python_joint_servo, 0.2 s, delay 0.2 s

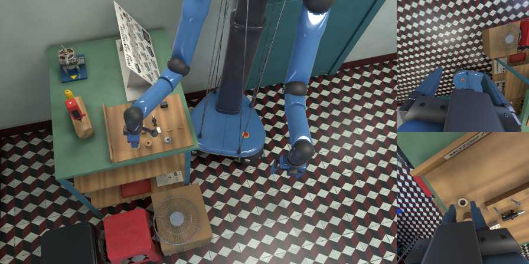R joints 23 21 80 -5 -98 61, 527 -429 63, 1 -10 -99, -100 -9 0, 36. L joints 2 28 81 0 -109 -2, 595 231 130, 0 0 -100, 0 -100 0, 94. Torso joints 742. Base. Camera 1103 -108 1356, -46 -3 -89, -15 99 4
right.servo_j([0.405, 0.367, 1.396, -0.090, -1.710, 1.057])
right.gripper.move(0.036)
left.servo_j([0.031, 0.489, 1.419, 0.000, -1.908, -0.031])
left.gripper.move(0.094)
torso.move(0.742)
base.move(0.000, 0.000, 0.000)

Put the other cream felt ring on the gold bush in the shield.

right.servo_j([0.405, 0.368, 1.288, -0.089, -1.604, 1.067])
left.servo_j([0.031, 0.488, 1.420, 0.000, -1.909, -0.031])
